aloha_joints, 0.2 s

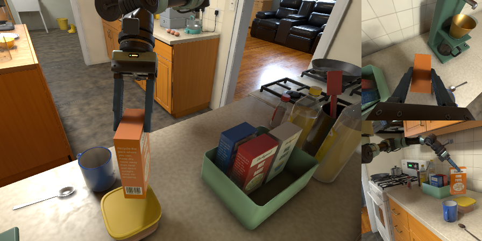R joints -89 100 88 110 -76 -56 142, 539 248 267, 63 12 -77, 18 -98 0, 44. Torso joints 692. Camera 826 386 504, -80 -13 -58, -19 98 4
[-1.559, 1.739, 1.529, 1.912, -1.333, -0.974, 2.476, 0.55, 0.692]

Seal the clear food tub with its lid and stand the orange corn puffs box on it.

[-1.526, 1.724, 1.539, 1.853, -1.379, -0.936, 2.587, 0.52, 0.693]
